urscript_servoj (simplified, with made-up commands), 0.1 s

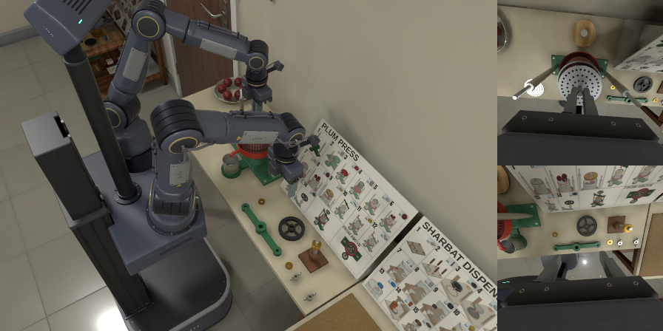R joints -58 7 -69 112 -15 62 -4, 359 -306 242, 0 0 -100, -1 -100 0, 74. L joints -44 39 -15 83 -8 70 34, 452 -17 251, 0 -1 -100, -1 -100 1, 11. Torso joints 512. Base. Camera -111 -887 1236, 33 54 -78, 85 -53 -1
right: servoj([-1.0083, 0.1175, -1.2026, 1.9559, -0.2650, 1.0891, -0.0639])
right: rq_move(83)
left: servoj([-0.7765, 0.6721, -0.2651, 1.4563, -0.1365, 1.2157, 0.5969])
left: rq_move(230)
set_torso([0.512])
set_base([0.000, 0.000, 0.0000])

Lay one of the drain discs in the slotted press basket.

left: servoj([-0.7733, 0.6755, -0.2652, 1.4594, -0.1367, 1.2087, 0.5949])
left: rq_move(255)
set_base([0.000, 0.000, 0.0002])
